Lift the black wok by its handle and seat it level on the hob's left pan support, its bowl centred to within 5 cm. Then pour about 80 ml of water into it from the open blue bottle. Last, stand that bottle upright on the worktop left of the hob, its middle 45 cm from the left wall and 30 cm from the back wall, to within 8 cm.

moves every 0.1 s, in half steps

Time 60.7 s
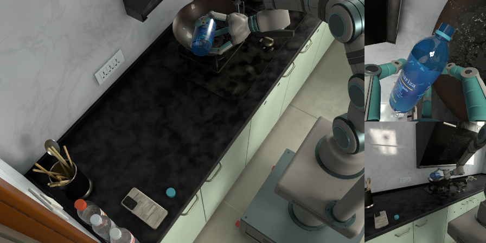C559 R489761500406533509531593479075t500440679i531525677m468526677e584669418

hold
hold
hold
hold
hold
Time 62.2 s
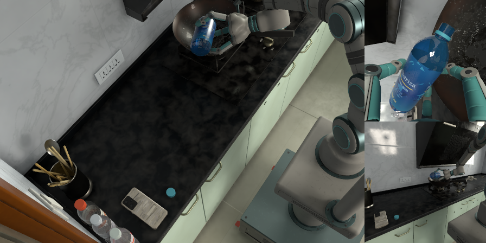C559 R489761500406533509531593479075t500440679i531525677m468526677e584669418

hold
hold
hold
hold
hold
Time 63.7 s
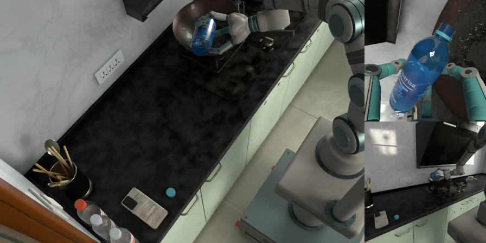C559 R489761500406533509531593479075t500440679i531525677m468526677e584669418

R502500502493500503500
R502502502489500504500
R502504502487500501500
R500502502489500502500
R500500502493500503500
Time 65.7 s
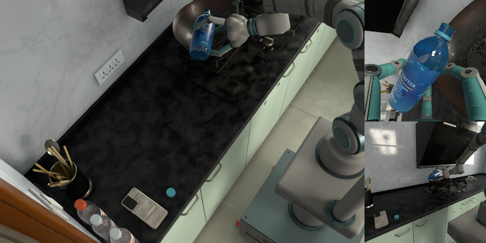C559 R488757495408535517536593501075t500440679i531525677m468526677e586665409

hold
hold
hold
hold
hold
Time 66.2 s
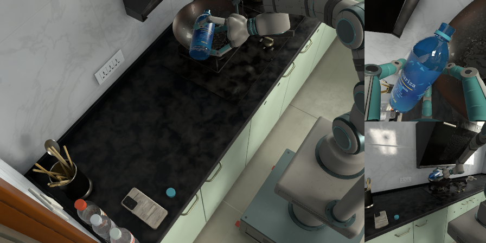C559 R488757495408535517536593501075t500440679i531525677m468526677e586665409

hold
hold
hold
hold
hold
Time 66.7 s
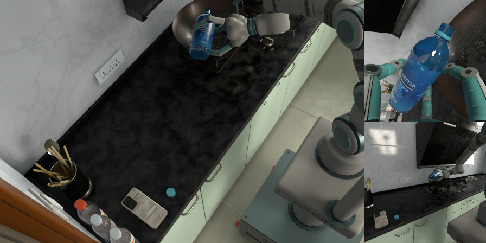C559 R488757495408535517536593501075t500440679i531525677m468526677e586665409

hold
hold
hold
hold
hold
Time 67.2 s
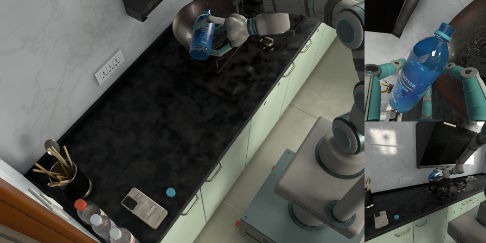C559 R488757495408535517536593501075t500440679i531525677m468526677e586665409

hold
hold
hold
hold
hold
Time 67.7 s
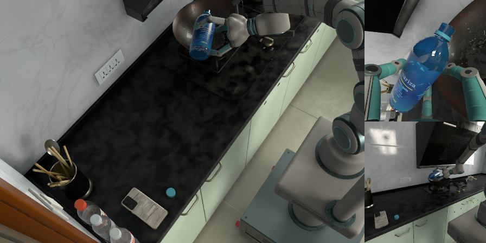C559 R488757495408535517536593501075t500440679i531525677m468526677e586665409

hold
hold
hold
hold
hold
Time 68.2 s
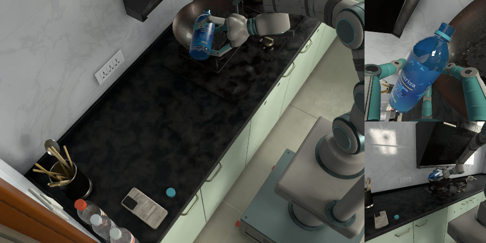C559 R488757495408535517536593501075t500440679i531525677m468526677e586665409

hold
hold
hold
hold
hold
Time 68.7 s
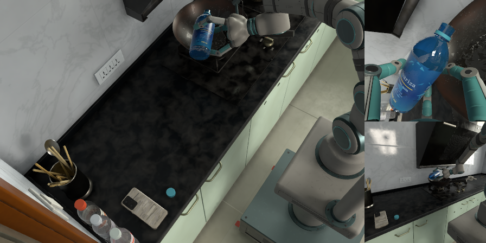C559 R488757495408535517536593501075t500440679i531525677m468526677e586665409

hold
hold
hold
hold
hold
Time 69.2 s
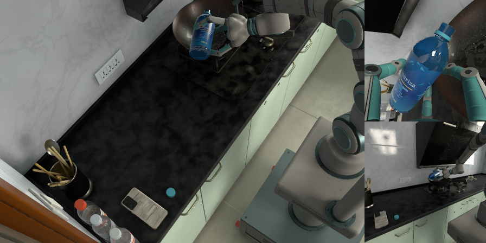C559 R488757495408535517536593501075t500440679i531525677m468526677e586665409

hold
hold
hold
hold
hold
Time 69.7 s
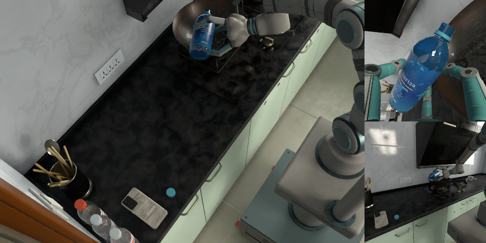C559 R488757495408535517536593501075t500440679i531525677m468526677e586665409

hold
hold
hold
hold
hold
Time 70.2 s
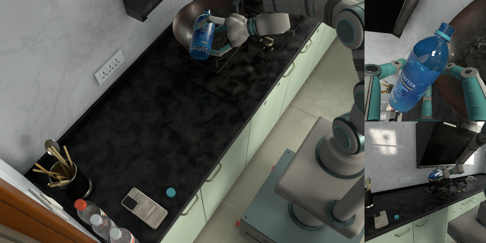C559 R488757495408535517536593501075t500440679i531525677m468526677e586665409

hold
hold
hold
hold
hold
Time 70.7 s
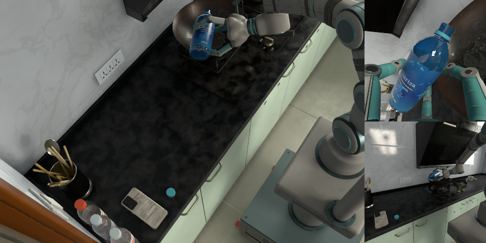C559 R488757495408535517536593501075t500440679i531525677m468526677e586665409

hold
hold
hold
hold
hold
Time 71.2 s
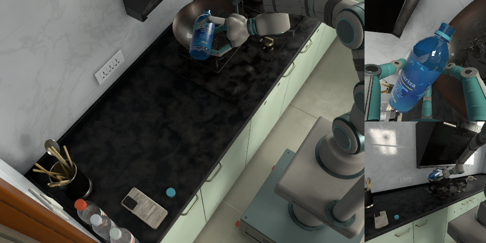C559 R488757495408535517536593501075t500440679i531525677m468526677e586665409

hold
hold
hold
hold
hold
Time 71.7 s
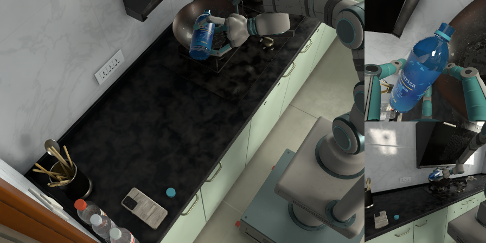C559 R488757495408535517536593501075t500440679i531525677m468526677e586665409

hold
hold
hold
hold
hold
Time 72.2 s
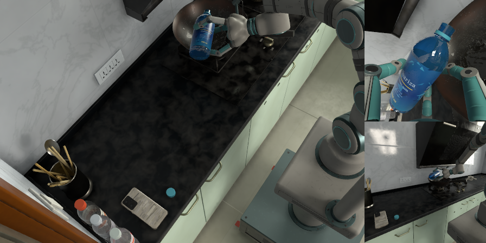C559 R488757495408535517536593501075t500440679i531525677m468526677e586665409

hold
hold
hold
hold
hold
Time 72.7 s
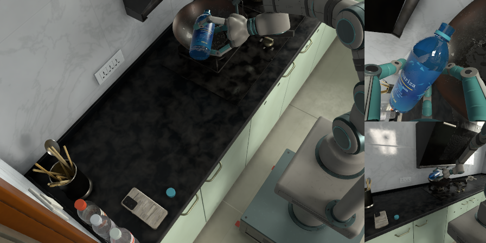C559 R488757495408535517536593501075t500440679i531525677m468526677e586665409

hold
hold
hold
hold
hold
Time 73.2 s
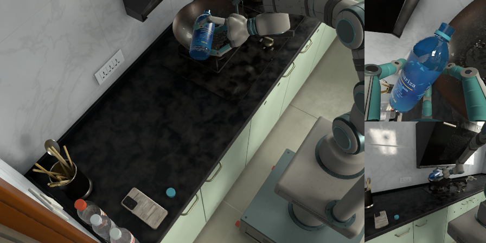C559 R488757495408535517536593501075t500440679i531525677m468526677e586665409

hold
hold
hold
hold
hold
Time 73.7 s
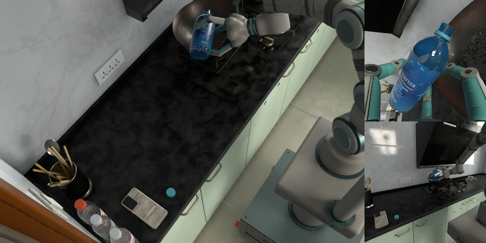C559 R488757495408535517536593501075t500440679i531525677m468526677e586665409

hold
hold
hold
hold
hold
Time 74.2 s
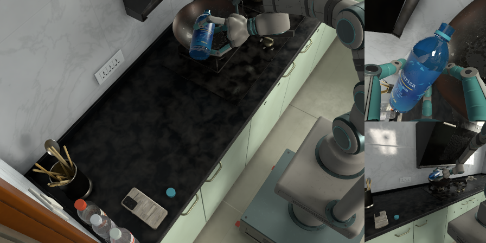C559 R488757495408535517536593501075t500440679i531525677m468526677e586665409

hold
hold
hold
hold
hold
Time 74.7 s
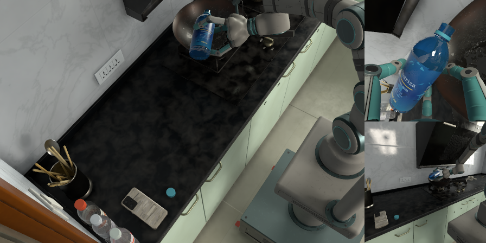C559 R488757495408535517536593501075t500440679i531525677m468526677e586665409

hold
hold
hold
hold
hold
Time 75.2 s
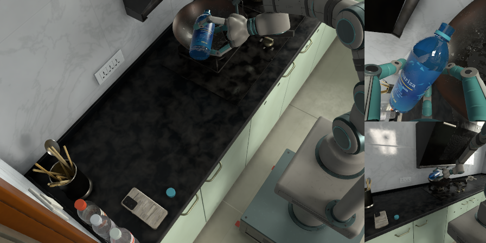C559 R488757495408535517536593501075t500440679i531525677m468526677e586665409

hold
hold
hold
hold
hold
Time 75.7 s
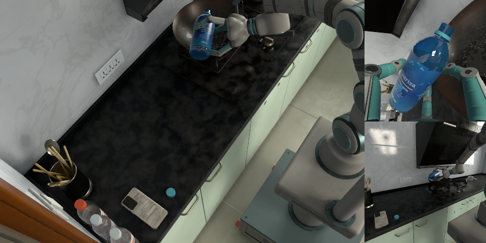C559 R488757495408535517536593501075t500440679i531525677m468526677e586665409

hold
hold
R501502504495500503500
R504506511489500504500
R503510515483500504500
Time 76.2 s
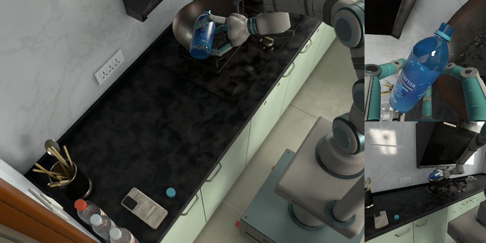C559 R489757497407534515534594497075t500440679i531525677m468526677e586666411

R503512515479500503500
R503514513476500505500
R503510513478500505500
R502508509478500505500
R501506506478500505500
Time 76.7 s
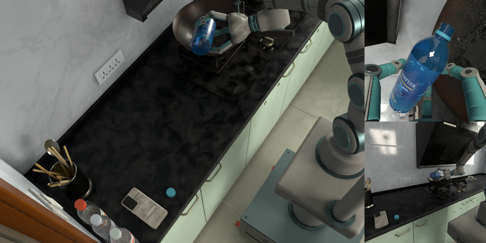C559 R489760500406533508530593477075t500440679i531525677m468526677e584669419

R501506504478500505500
R502504502483500504500
R502502502491500502500
hold
hold
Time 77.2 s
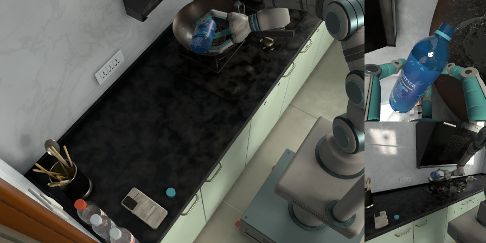C559 R489761501405531504528590466075t500440679i531525677m468526677e583671422

hold
hold
hold
hold
hold
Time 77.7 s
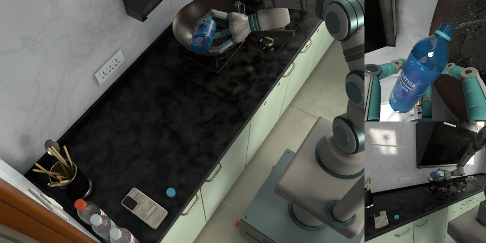C559 R489761501405531504528590466075t500440679i531525677m468526677e583671422

hold
hold
hold
hold
hold
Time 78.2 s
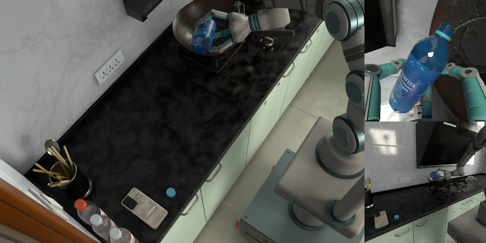C559 R489761501405531504528590466075t500440679i531525677m468526677e583671422

R498498498509500498500
R499494496517500496500
R498490491526500494500
R497486487532500493500
R496482481537500492500
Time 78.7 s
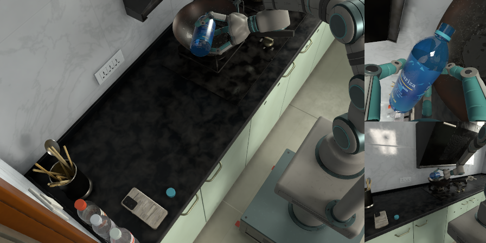C559 R489759498407534511532594487075t500440679i531525677m468526677e584668417

R496480474539500490500
R493480468539500490500
R492482461539500490500
R491484459541500491500
R491490457539500492500
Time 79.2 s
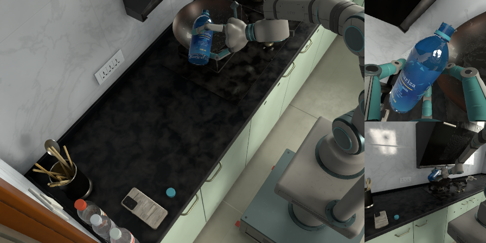C559 R487755489410534525540589523075t500440679i531525677m468526677e588663401

R491496457539500492500
R491502457539498490500
R491506457539498490500
R491510457539500492500
R491514459541500493500
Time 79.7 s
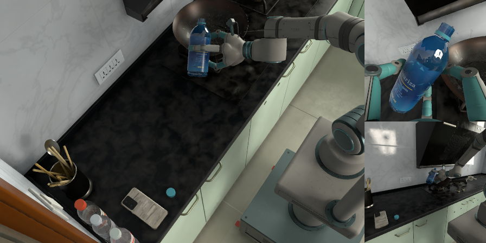C559 R485756477412530538547570554075t500440679i531525677m468526677e593663389

R494518464541498493500
R493522468539498492500e508530481
R491528469539498492500
R482530463541494493500
R471530455540490495500
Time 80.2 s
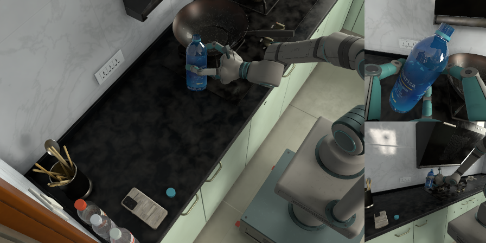C559 R482762469413521545549544575075t500440679i531525677m468526677e594671385

R453528446535482498500
R438524439529476500500
R431522435522472501500
R429520435518470502500
R426518436518468502500
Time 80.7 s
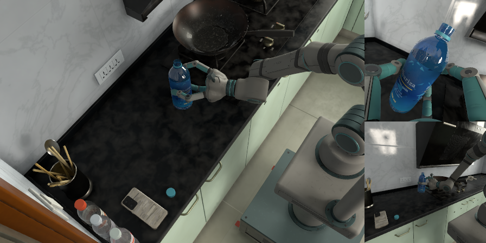C559 R463769450404510527528520594074t500440679i531525677m468526677e586679392

R424518436518468502500
R424518436516468502500
R426516438516468502500
R428518439516470502500
R433520444514472501500
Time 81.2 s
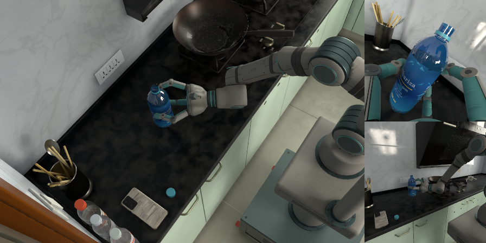C559 R442774431400506501501504600074t500440679i531525677m468526677e572687399

R452530460510480500500
R472536477504488499500
R488538489
R497534497500498500500
R502532500500498500500
